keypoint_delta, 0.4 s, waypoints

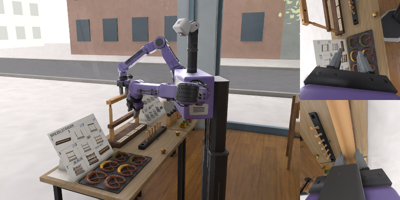R -204 462 1996, 0 100 0, -91 0 41, 36. L -103 438 1459, -18 81 57, 58 55 -60, 46. Base. Camera 792, 0 24 97, 100 1 0

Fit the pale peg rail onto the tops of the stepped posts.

R501514500490500505508500496 L500500500 B500500500
